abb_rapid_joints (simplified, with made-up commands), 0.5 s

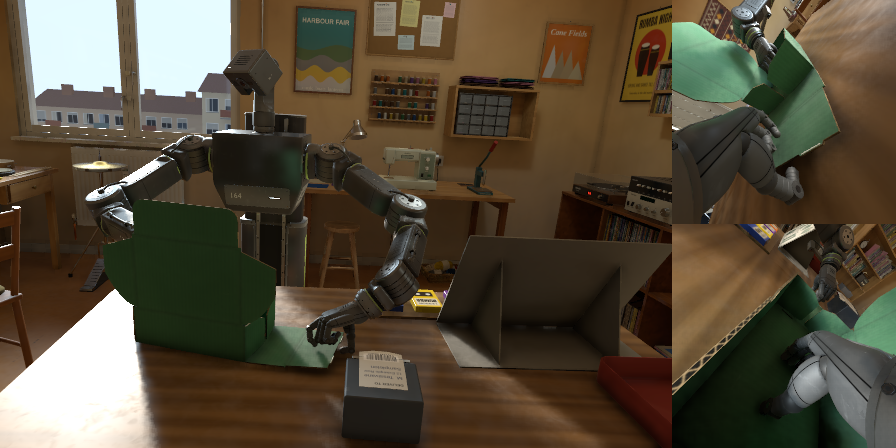R joints 64 28 -76 84 86 -56 -33, 539 -22 15, 0 0 -100, 19 98 0, 61, tips 13 2 105, 18 75 105, 4 75 105, -11 77 102, -23 78 91. L joints 61 50 -72 62 127 -61 -95, 590 271 10, 19 -19 -96, -12 97 -21, 30, tips 13 -10 91, 13 -69 91, 5 -37 63, -8 -34 56, -17 -33 50. Torso joints 650. Base. Camera 1424 346 494, -96 -8 -25, -10 99 6
T_ROB_R: MoveAbsJ [64.2,28.4,-75.9,83.7,86.1,-56.0,-32.5], v10, fine, tool0;
T_ROB_R: g_MoveTo 60.5;
T_ROB_R: Set_thumb [12.8,2.0,104.9];
T_ROB_R: Set_index [17.5,74.6,105.5];
T_ROB_R: Set_middle [3.7,75.5,104.8];
T_ROB_R: Set_ring [-10.5,76.6,102.3];
T_ROB_R: Set_little [-23.1,77.8,90.7];
T_ROB_L: MoveAbsJ [61.1,49.9,-71.6,61.7,127.1,-61.0,-94.7], v10, fine, tool0;
T_ROB_L: g_MoveTo 29.8;
T_ROB_L: Set_thumb [12.9,-10.3,90.6];
T_ROB_L: Set_index [12.8,-68.7,91.0];
T_ROB_L: Set_middle [5.3,-36.7,62.6];
T_ROB_L: Set_ring [-8.2,-33.7,55.9];
T_ROB_L: Set_little [-17.5,-32.9,50.1];
Set_torso [650.0];
Set_base [0.0,0.0,0.0];

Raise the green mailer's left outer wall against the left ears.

T_ROB_R: MoveAbsJ [63.7,28.3,-76.0,83.4,85.7,-55.4,-32.3], v10, fine, tool0;
T_ROB_R: g_MoveTo 40.8;
T_ROB_R: Set_thumb [12.5,9.8,104.8];
T_ROB_R: Set_index [17.5,72.0,105.4];
T_ROB_R: Set_middle [3.3,72.6,104.8];
T_ROB_R: Set_ring [-10.6,76.6,102.4];
T_ROB_R: Set_little [-22.9,76.7,90.7];
T_ROB_L: MoveAbsJ [60.8,49.0,-71.0,59.7,128.4,-62.4,-96.0], v20, fine, tool0;
T_ROB_L: g_MoveTo 29.9;
T_ROB_L: Set_thumb [12.8,-10.9,90.2];
T_ROB_L: Set_index [12.5,-68.7,91.0];
T_ROB_L: Set_middle [5.3,-36.0,62.7];
T_ROB_L: Set_ring [-8.3,-33.1,55.4];
T_ROB_L: Set_little [-17.2,-32.9,50.1];
Set_base [0.1,0.1,0.0];
